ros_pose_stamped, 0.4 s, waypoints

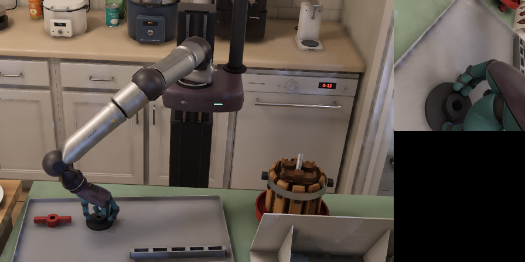R 534 -273 888, 0 0 -100, -10 99 0, 50, tips 15 14 124, 24 79 125, 7 79 125, -10 40 66, -21 39 59. Base. Camera 1898 -14 2005, -86 2 -50, -1 100 5
pose: {position: {x: 0.5337, y: -0.2734, z: 0.8880}, orientation: {x: 0.050, y: -0.999, z: 0.002, w: 0.002}}
gripper: {position: 0.0497}
thumb: {thumb_x: 0.0152, thumb_y: 0.0144, thumb_z: 0.1243}
index: {index_x: 0.0241, index_y: 0.0789, index_z: 0.1255}
middle: {middle_x: 0.0066, middle_y: 0.0793, middle_z: 0.1255}
ring: {ring_x: -0.0099, ring_y: 0.0402, ring_z: 0.0660}
little: {little_x: -0.0211, little_y: 0.0394, little_z: 0.0593}
base: {forward: 0.0000, left: 0.0000, turn_left: 0.000}

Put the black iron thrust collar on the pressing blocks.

pose: {position: {x: 0.5334, y: -0.2728, z: 0.8876}, orientation: {x: 0.050, y: -0.999, z: 0.002, w: 0.002}}
gripper: {position: 0.0404}
thumb: {thumb_x: 0.0152, thumb_y: 0.0194, thumb_z: 0.1243}
index: {index_x: 0.0241, index_y: 0.0739, index_z: 0.1255}
middle: {middle_x: 0.0066, middle_y: 0.0743, middle_z: 0.1255}
ring: {ring_x: -0.0100, ring_y: 0.0404, ring_z: 0.0655}
little: {little_x: -0.0208, little_y: 0.0394, little_z: 0.0593}
